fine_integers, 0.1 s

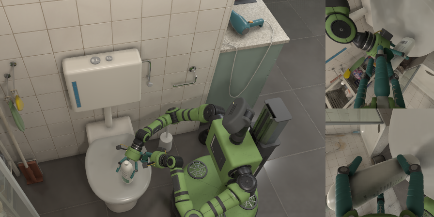R 600 -99 127, 61 62 -50, 5 -66 -75, 88. L 481 -118 230, 51 -60 -62, -40 47 -79, 37. Camera 729 710 1846, -21 -55 -80, -96 27 7
59956,-9885,12732,-21811,2743,-7656,8779,48069,-11761,23025,-8833,24249,-11798,3660

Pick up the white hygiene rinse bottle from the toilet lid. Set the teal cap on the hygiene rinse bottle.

55609,-9077,12178,-21736,3945,-8190,6693,48786,-10131,27344,-8400,24533,-11925,2799
